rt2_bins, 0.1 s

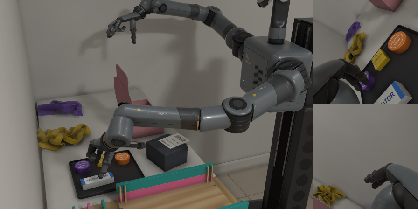R 637 -315 380, 28 27 -92, 92 19 34, 96, tips 17 -13 122, 29 106 123, 6 107 125, -13 40 67. L 771 246 72, 34 3 -94, -27 96 -7, 66, tips 17 -5 123, 27 -87 124, 6 -89 124, -13 -40 67. Base. Camera 722 1223 736, -14 -90 -41, -99 16 0

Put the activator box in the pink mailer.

0 128 128 128 128 128 128 0 128 128 128 128 128 128 128 128 128 128 128 128 128 128 119 128 128 128 108 128 127 128 128 128 128 128 129 128 128 128 128 128 128 128
